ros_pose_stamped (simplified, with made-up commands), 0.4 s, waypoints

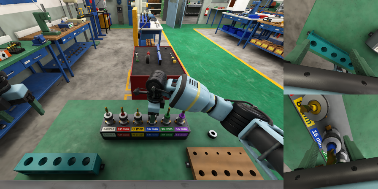R 439 -55 144, 1 1 -100, 99 -13 1, 56. L 352 439 260, 1 1 -100, 35 -94 0, 90. Base. Head 0 42. Camera 93 0 600, 74 0 -67, 0 -100 0
right_pose: {position: {x: 0.4390, y: -0.0547, z: 0.1440}, orientation: {x: -0.753, y: -0.658, z: -0.005, w: 0.000}}
right_gripper: {position: 0.0564}
left_pose: {position: {x: 0.3518, y: 0.4393, z: 0.2602}, orientation: {x: -0.984, y: -0.176, z: -0.004, w: 0.003}}
left_gripper: {position: 0.0904}
base: {forward: 0.0000, left: 0.0000, turn_left: 0.000}
head: {pan: 0.000, tilt: 0.734}

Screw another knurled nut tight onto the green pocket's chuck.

right_pose: {position: {x: 0.4373, y: -0.0639, z: 0.2420}, orientation: {x: -0.727, y: -0.687, z: -0.006, w: 0.001}}
left_pose: {position: {x: 0.3520, y: 0.4393, z: 0.2601}, orientation: {x: -0.984, y: -0.176, z: -0.004, w: 0.003}}
base: {forward: -0.0002, left: 0.0000, turn_left: 0.000}
